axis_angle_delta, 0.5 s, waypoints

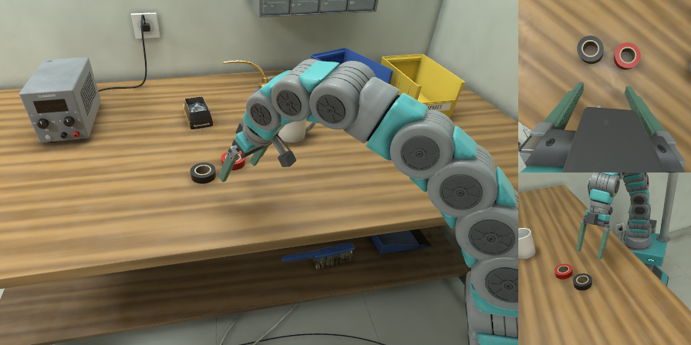R 682 -50 819, 45 -11 -89, -24 -97 0, 80. Camera 263 482 1328, 45 -65 -61, -82 -57 0

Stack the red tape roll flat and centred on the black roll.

position: 5.3 -6.5 -0.1; rotation: -0.21 -0.91 -0.37 2.6
